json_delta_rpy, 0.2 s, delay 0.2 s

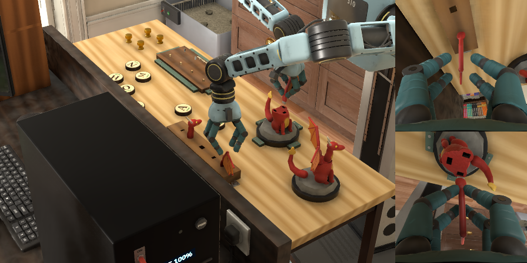R 260 -30 908, -15 -14 -98, 52 -85 4, 2, tips 19 -9 129, 19 10 129, -19 7 130, -19 -6 130. L 525 123 874, 2 21 -98, -100 9 0, 27, tips 18 22 131, 19 -22 131, -19 -22 131, -19 22 131. Base. Camera 1100 1446 1931, -29 -77 -57, -94 35 -1

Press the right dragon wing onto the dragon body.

{"right": {"position": {"x": 0.2, "y": 0.2, "z": -4.9}, "grip": 0.00}, "left": {"position": {"x": 0.1, "y": -0.8, "z": -20.6}, "grip": 0.17, "thumb": {"thumb_x": 0.0, "thumb_y": -4.2, "thumb_z": 0.0}, "index": {"index_x": 0.0, "index_y": 5.1, "index_z": 0.1}, "middle": {"middle_x": 0.0, "middle_y": 4.7, "middle_z": 0.1}, "ring": {"ring_x": 0.0, "ring_y": -5.1, "ring_z": -0.5}}}
